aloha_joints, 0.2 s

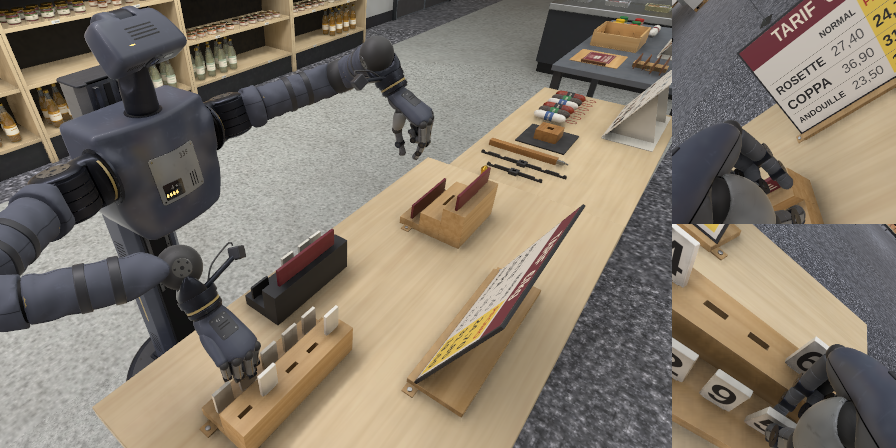R joints 102 60 -105 122 57 -71 76, 520 -235 68, 0 0 -100, 100 -10 0, 0, tips 15 36 125, 16 56 126, 6 44 74, -10 41 66, -21 39 59. L joints 107 60 -77 101 80 -88 40, 558 300 271, 0 0 -100, -100 0 0, 8, tips 15 -31 125, 16 -63 126, 7 -44 74, -10 -40 66, -21 -39 59. Torso joints 618. Camera 924 -545 758, -44 66 -61, 83 55 0
[1.869, 1.041, -1.338, 1.756, 1.388, -1.531, 0.697, 0.08, 0.015, -0.031, 0.125, 0.016, -0.063, 0.126, 0.007, -0.044, 0.074, -0.010, -0.040, 0.066, -0.021, -0.039, 0.059, 1.775, 1.045, -1.830, 2.132, 0.988, -1.232, 1.321, 0.00, 0.015, 0.036, 0.125, 0.016, 0.056, 0.126, 0.006, 0.044, 0.074, -0.010, 0.041, 0.066, -0.021, 0.039, 0.059, 0.618]

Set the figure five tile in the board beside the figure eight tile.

[1.869, 1.041, -1.338, 1.756, 1.388, -1.531, 0.697, 0.08, 0.015, -0.030, 0.125, 0.015, -0.063, 0.126, 0.007, -0.044, 0.073, -0.010, -0.040, 0.065, -0.021, -0.039, 0.059, 1.775, 1.045, -1.831, 2.132, 0.988, -1.231, 1.321, 0.00, 0.016, 0.042, 0.123, 0.017, 0.049, 0.124, 0.006, 0.044, 0.071, -0.010, 0.041, 0.063, -0.021, 0.039, 0.056, 0.618]
